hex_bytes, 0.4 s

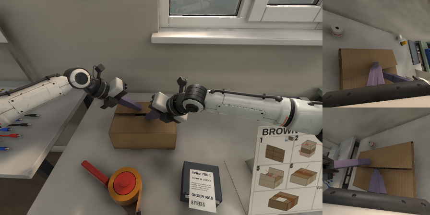R -52 443 422, -56 72 42, 79 62 0, 0. L -98 431 465, 59 74 31, 78 -62 -1, 0. Base. Head 0 43. Camera 575, 0 68 73, 100 0 0

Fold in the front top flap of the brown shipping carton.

800800800800800800FFB7A679C86E800800800FFF800800800800800
